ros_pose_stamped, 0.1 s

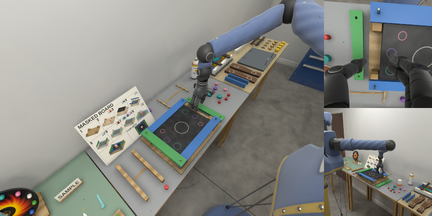R 598 -436 1014, 0 1 -100, 17 99 1, 58, tips 0 -41 177, 15 39 178, -15 39 178. Base. Camera 375 257 1773, 41 -53 -74, -83 -55 -7
pose: {position: {x: 0.5976, y: -0.4358, z: 1.0136}, orientation: {x: -0.083, y: -0.997, z: -0.003, w: 0.001}}
gripper: {position: 0.0577}
thumb: {thumb_x: 0.0000, thumb_y: -0.0409, thumb_z: 0.1765}
index: {index_x: 0.0152, index_y: 0.0393, index_z: 0.1781}
middle: {middle_x: -0.0152, middle_y: 0.0394, middle_z: 0.1782}
base: {forward: 0.0000, left: 0.0000, turn_left: 0.000}

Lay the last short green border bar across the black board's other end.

pose: {position: {x: 0.5904, y: -0.4830, z: 0.9978}, orientation: {x: -0.084, y: -0.997, z: 0.000, w: 0.001}}
gripper: {position: 0.0583}
thumb: {thumb_x: 0.0000, thumb_y: -0.0411, thumb_z: 0.1765}
index: {index_x: 0.0152, index_y: 0.0388, index_z: 0.1781}
middle: {middle_x: -0.0152, middle_y: 0.0394, middle_z: 0.1783}
